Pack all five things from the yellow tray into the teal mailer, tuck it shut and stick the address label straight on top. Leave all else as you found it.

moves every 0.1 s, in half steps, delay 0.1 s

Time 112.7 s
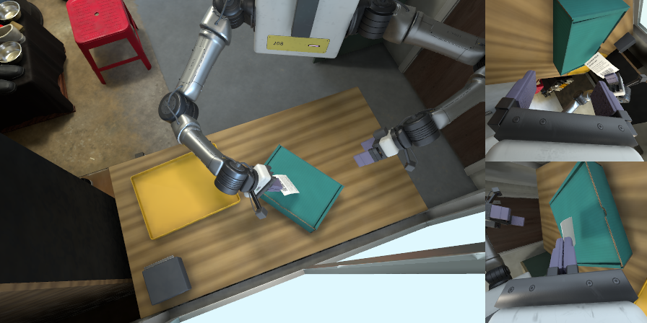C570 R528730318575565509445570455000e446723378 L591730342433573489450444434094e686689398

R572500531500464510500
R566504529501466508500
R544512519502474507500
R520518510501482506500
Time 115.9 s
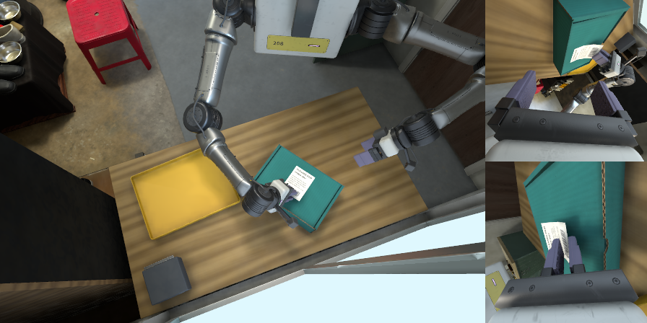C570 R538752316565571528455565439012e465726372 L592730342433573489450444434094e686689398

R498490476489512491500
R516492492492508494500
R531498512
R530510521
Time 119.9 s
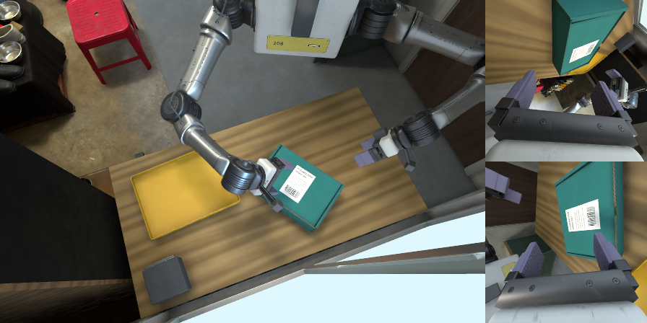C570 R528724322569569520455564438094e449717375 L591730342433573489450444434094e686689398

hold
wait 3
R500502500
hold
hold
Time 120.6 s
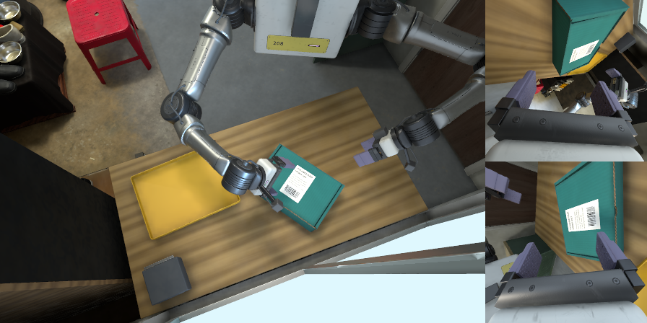C570 R528725322569569520455564438094e450717375 L591730342433573489450444434094e686689398

hold
hold
hold
hold
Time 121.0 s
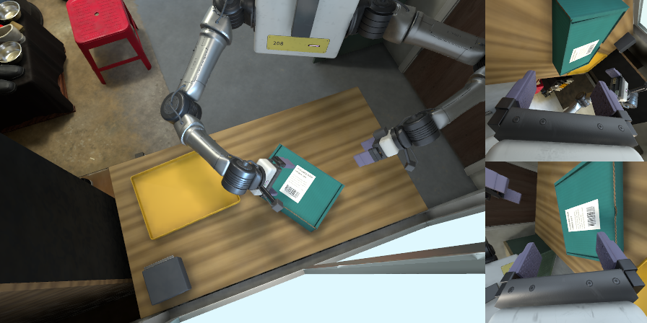C570 R528725322569569520455564438094e450717375 L591730342433573489450444434094e686689398

hold
hold
hold
hold
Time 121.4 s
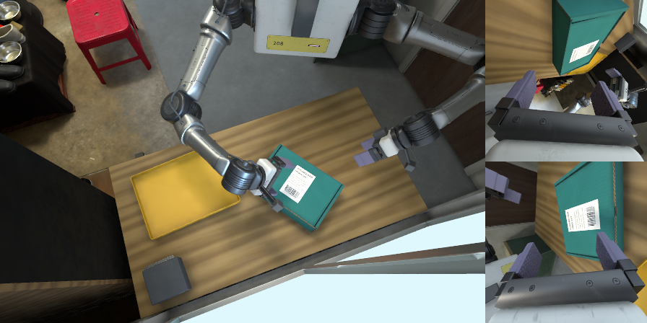C570 R528725322569569520455564438094e449717375 L591730342433573489450444434094e686689398

done
